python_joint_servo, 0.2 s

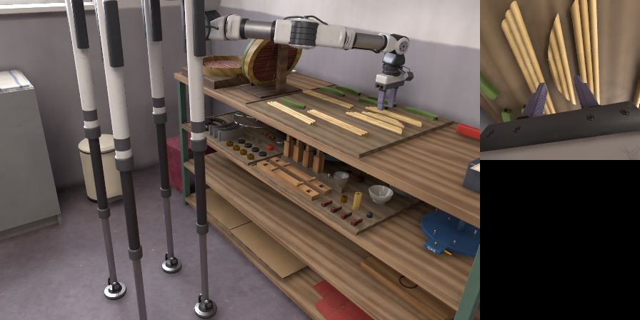R joints 65 91 -101 52 -82 81 77, 767 -426 887, 1 0 -100, -100 1 -1, 49. Torso joints 678. Base. Camera -531 -1285 1365, 53 73 -44, 81 -58 2
arm.servo_j([1.128, 1.585, -1.764, 0.907, -1.434, 1.419, 1.344])
arm.gripper.move(0.049)
torso.move(0.678)
base.move(0.000, 0.000, 0.000)

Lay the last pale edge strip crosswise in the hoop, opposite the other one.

arm.servo_j([1.121, 1.562, -1.771, 0.867, -1.440, 1.404, 1.312])
